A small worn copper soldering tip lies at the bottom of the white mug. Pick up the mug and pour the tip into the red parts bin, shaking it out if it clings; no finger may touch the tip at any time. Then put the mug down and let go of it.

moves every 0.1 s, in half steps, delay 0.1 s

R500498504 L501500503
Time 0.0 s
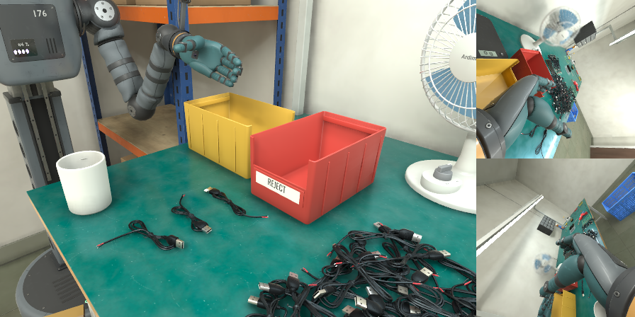C525 R400477348585488551552507415096t515488623i521606624m504606625r487607622l472604602e314532377 L486525413503501400404472497096t515512623i521394624m504394625r487393622l472396602e428571486

L485504498505500499500e507498509
L461510491515500497500e517496522
L435518485525500496500e525494521
L416526481533502496500e512494500
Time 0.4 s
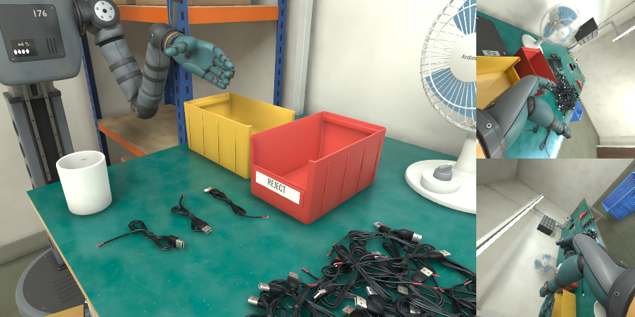C525 R400477348585488551552507415096t515488623i521606624m504606625r487607622l472604602e314532377 L480527412503510400404474495096t515512623i521394624m504394625r487393622l472396602e430571489

R499500502 L407530480535502495500e505494484
L403532480535502492500e509492480
L404536481533500491500e509492473
L406538482532500493500e510486464
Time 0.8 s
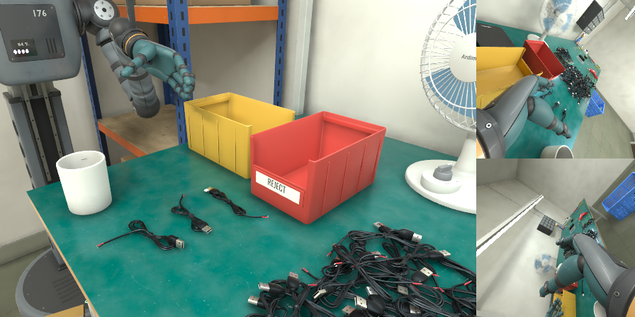C525 R400477348585488551552507415096t515488623i521606624m504606625r487607622l472604602e314532377 L459535407504535406403481489096t515512623i521394624m504394625r487393622l472396602e432570487

L407542480532500493500e499488455
L409548477533500491500e479494448
L415550475531500490500e458502450
L426548475528500491500e454502456
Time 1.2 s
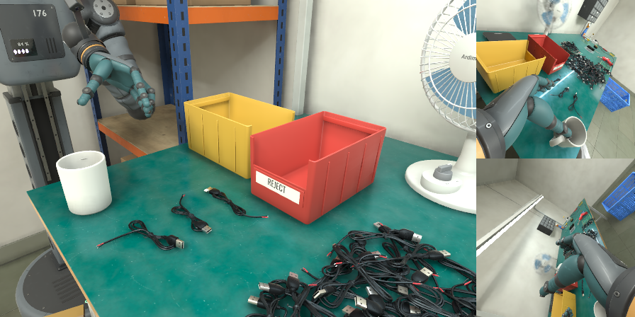C525 R400477348585488551552507415096t515488623i521606624m504606625r487607622l472604602e314532377 L439545402508556418402490484096t515512623i521394624m504394625r487393622l472396602e431568478

L444546476524500491500
L459540478518500492500
L476528486512500495500
L491512495505500499500
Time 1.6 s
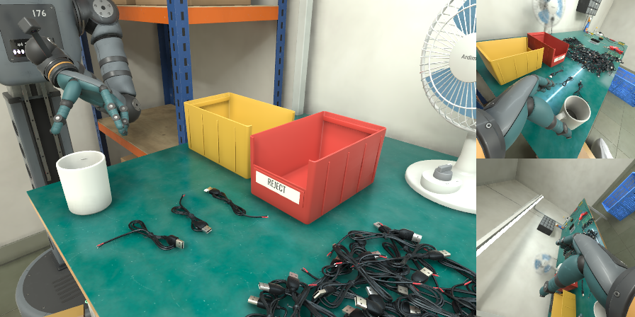C525 R400477348585488551552507415096t515488623i521606624m504606625r487607622l472604602e314532377 L428556397513568428402500482096t515512623i521394624m504394625r487393622l472396602e422568471

hold
L501498503
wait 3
L500498504
hold
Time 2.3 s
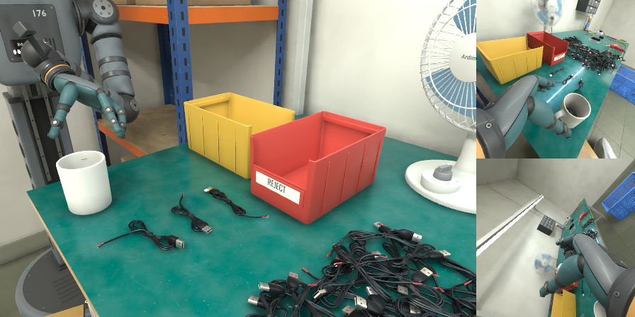C525 R400477348585488551552507415096t515488623i521606624m504606625r487607622l472604602e314532377 L427556397513569429402500482096t515512623i521394624m504394625r487393622l472396602e421568470

hold
L502502501
L501514487502494501500
L500530472502486501500e496490479
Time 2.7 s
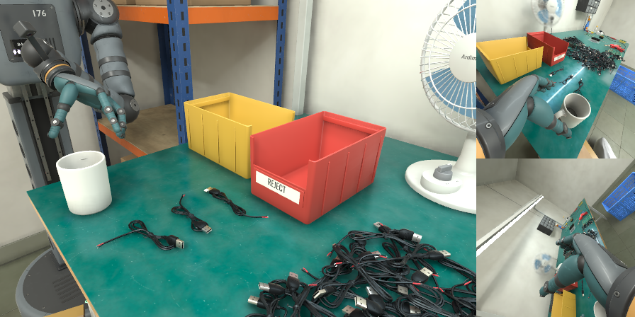C525 R400477348585488551552507415096t515488623i521606624m504606625r487607622l472604602e314532377 L427556397513569429402500482096t515512623i521394624m504394625r487393622l472396602e421568470

L501536463500480500500e502482469
L502538462502480501500t500499500r500501500l500501500e499480467
L504536465502486501500t500495502i500503501m500502500e502482473
L509534468t500499501i500502501r500502500l500501501e510486483
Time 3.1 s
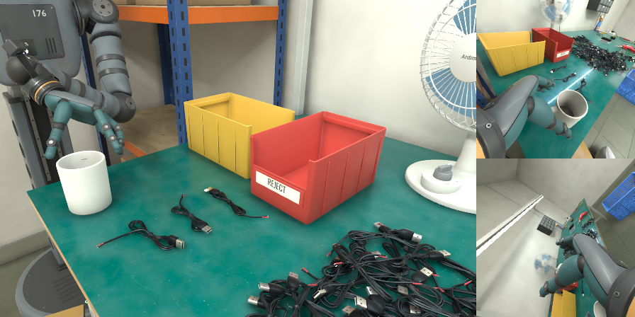C525 R400477348585488551552507415096t515488623i521606624m504606625r487607622l472604602e314532377 L428564389522571433405500469096t515512623i521394624m504394625r487393622l472396602e420565464

L511530474t500495501m500501500r500504500l500502501e517486487
L509524480t500488502i500504501m500502500r500505500l500504502e519486488
L506518485t500495500i500504500m500505500l500502501e513488489
L504514489t500493500i500508500m500510500r500507500l500504502e507490492
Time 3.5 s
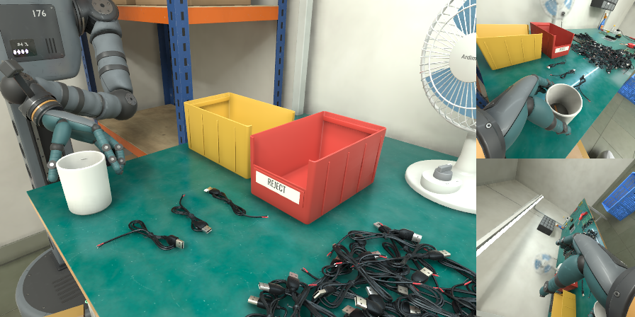C525 R400477348585488551552507415096t515488623i521606624m504606625r487607622l472604602e314532377 L430571382524571433406500467093t515505625i521399626m504396625r488398622l472399604e424562461

Lt500492499i500499499m500512500r500512500l501508504e503494495
Lt500490500i500493498m500512500r500512500l501513505
Lt500503500m500512500r500512500l500513503
Lt500493500i500504500m500501500r500499500l500501500
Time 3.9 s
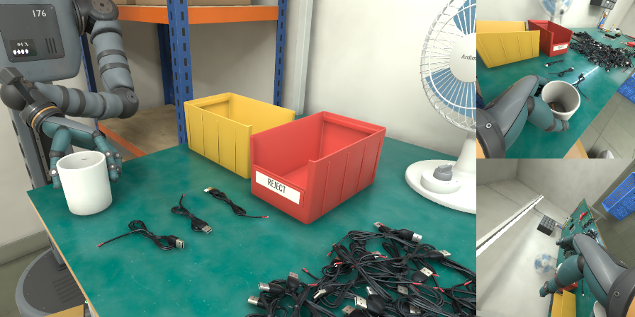C525 R400477348585488551552507415096t515488623i521606624m504606625r487607622l472604602e314532377 L430573381523571433406500467077t516497624i521401626m504408625r488410622l473408608e425561460

Lt501477499i500515502m500503500l500495499
Lt502462496i500520502m500504500
Lt501464495i500516501m500510499r500499500
Lt501465494i500515500m500513498r500502500l500501501
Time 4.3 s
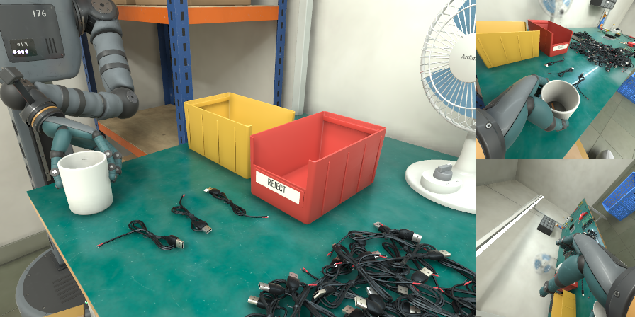C525 R400477348585488551552507415096t515488623i521606624m504606625r487607622l472604602e314532377 L430573381523571433406500467072t516494625i521406626m504407626r488409622l472408608e425561460

hold
Lr500501500
L501488503i499516501m501515499r500505500
L503470502e516480484
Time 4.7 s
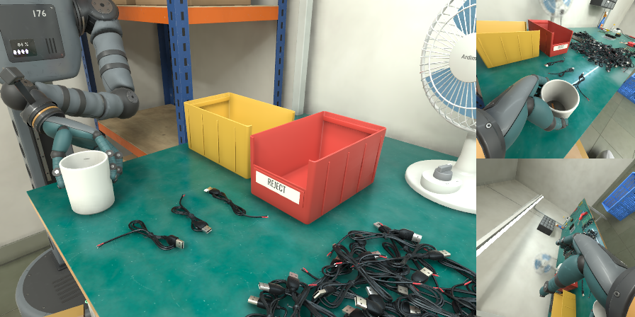C525 R400477348585488551552507415096t515488623i521606624m504606625r487607622l472604602e314532377 L431573381523571433406500467070t516492625i521406626m504407625r488410622l472409609e425561460

L515448502502500497500e534462474
L532428505506498494500e518472478
L550420509511498493500r500502500e489492484
L564424514517498491500e482496487
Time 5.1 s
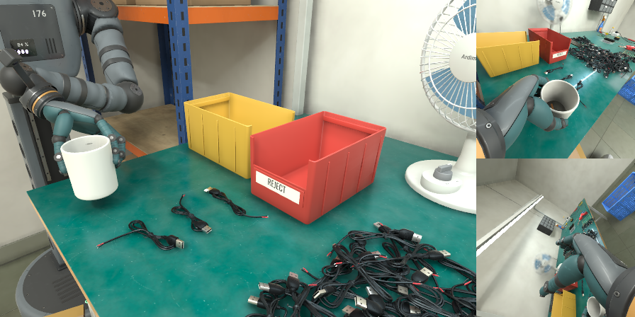C525 R400477348585488551552507415096t515488623i521606624m504606625r487607622l472604602e314532377 L435563381525572435406503466070t515493625i520407626m504407625r487411622l472409608e429556457

L577432520520496489500e490490485
L584438524523494488500e503482483
L584442526525494489500e510478483
L583444533527494490500e515474483
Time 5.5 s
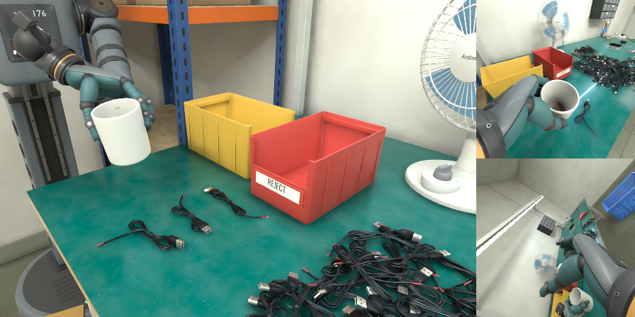C525 R400477348585488551552507415096t515488623i521606624m504606625r487607622l472604602e314532377 L451548385532579448407515465070t515493625i520407626m504407625r487411622l472409608e427554454

L579448539531494490500e514472485
L576450545533492491500e512470484
L568452547535492492500e510470483
L559454546535494495500e508470482
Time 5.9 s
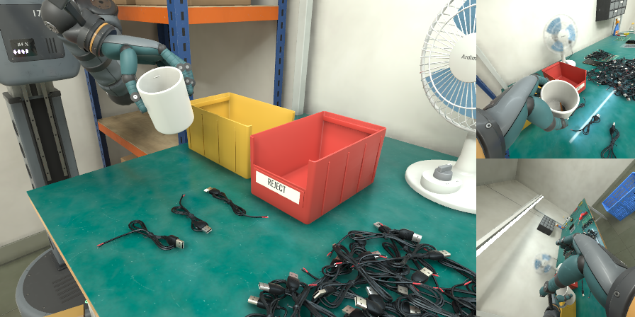C525 R400477348585488551552507415096t515488623i521606624m504606625r487607622l472604602e314532377 L470537393539586469410528466070t515493625i520407626m504407625r487411622l472409608e430548450

L552456542537496496500e514466485
L548460537537498496500e522464490
L553468529537500496500e539460500
L562476518535506495500e550458509
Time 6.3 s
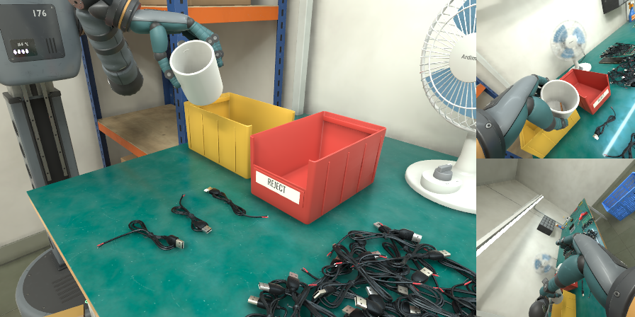C525 R400477348585488551552507415096t515488623i521606624m504606625r487607622l472604602e314532377 L482528403542590495412540472070t515493625i520407626m504407625r487411622l472409608e434541447

L569484508533510496500e547462514
L574492500531512495500e539466513
L572498496527514493500e531472514
L563502495520514493500
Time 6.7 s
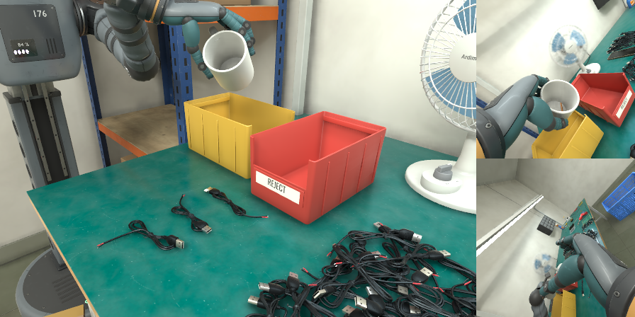C525 R400477348585488551552507415096t515488623i521606624m504606625r487607622l472604602e314532377 L498525405546587516413548490070t516493625i520407626m504407625r487411622l472409608e444533450

L543502498513510494500
L518500501
hold
hold
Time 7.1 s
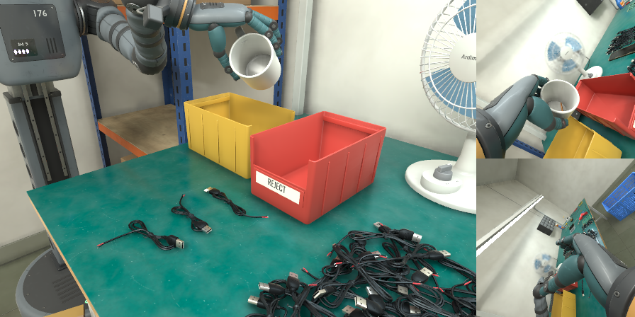C525 R400477348585488551552507415096t515488623i521606624m504606625r487607622l472604602e314532377 L508525404550584523414551501070t516493625i520407626m504407625r487412622l472409608e447530452

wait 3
L498498503
hold
hold
L530504501511506497500
L563512500522514494500
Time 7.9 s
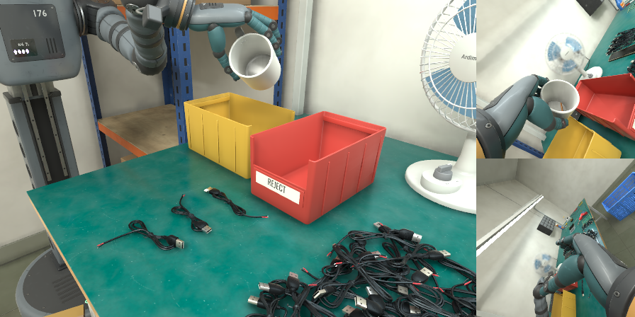C525 R400477348585488551552507415096t515488623i521606624m504606625r487607622l472604602e314532377 L507525404550584522414552501070t516493625i520407626m504407625r487412622l472409608e447530452

L578518502527516493500t499466494i500515501m500514499r501501500
L581520504528518491500
L575520507531518490500
L566520511532516489500
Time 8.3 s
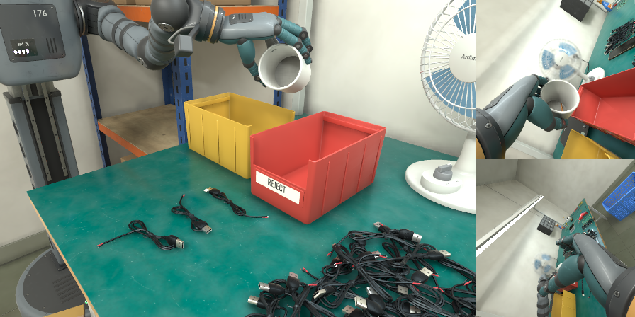C525 R400477348585488551552507415096t515488623i521606624m504606625r487607622l472604602e314532377 L524529404557576531418553521070t516493625i521407626m504407625r488411622l472409608e451527454

L556520512532516489500r500503500
L546520513533516491500
L534516513535514492500
L523512511534512490500
